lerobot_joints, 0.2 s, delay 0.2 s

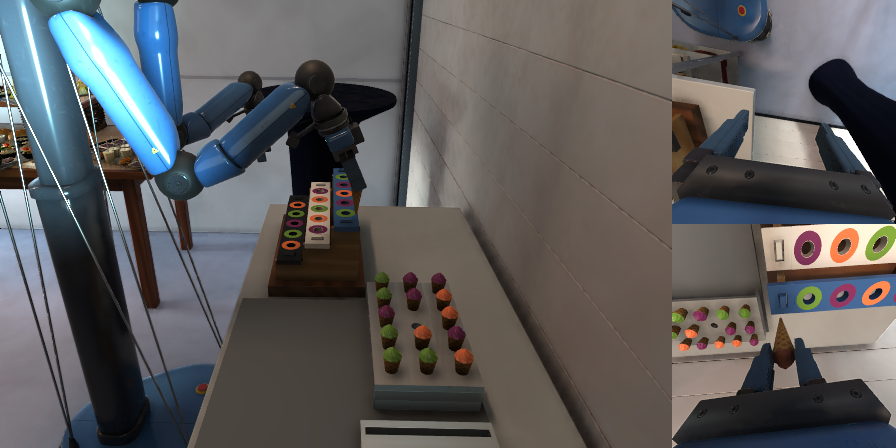R joints -10 18 113 -1 -107 1, 570 -129 273, 39 6 -92, -15 99 0, 31. L joints 53 -9 124 7 -109 -50, 283 442 148, 15 1 -99, 0 100 1, 94. Torso joints 831. Base. Camera 540 -1088 638, -1 90 -44, 100 2 1
{"right_j1.pos": -10.4, "right_j2.pos": 17.5, "right_j3.pos": 113.0, "right_j4.pos": -0.8, "right_j5.pos": -107.4, "right_j6.pos": 1.1, "right_grip.pos": 33, "left_j1.pos": 53.0, "left_j2.pos": -9.4, "left_j3.pos": 123.7, "left_j4.pos": 6.9, "left_j5.pos": -108.9, "left_j6.pos": -50.5, "left_grip.pos": 100, "t1.pos": 831.4, "forward.pos": 0.0, "left.pos": 0.0, "turn_left.pos": 0.0}

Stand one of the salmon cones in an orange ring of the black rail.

{"right_j1.pos": -26.7, "right_j2.pos": 13.9, "right_j3.pos": 117.0, "right_j4.pos": -4.9, "right_j5.pos": -108.2, "right_j6.pos": 9.4, "right_grip.pos": 32, "left_j1.pos": 53.0, "left_j2.pos": -9.4, "left_j3.pos": 123.7, "left_j4.pos": 6.9, "left_j5.pos": -108.9, "left_j6.pos": -50.5, "left_grip.pos": 100, "t1.pos": 831.4, "forward.pos": 0.0, "left.pos": 0.1, "turn_left.pos": 0.0}
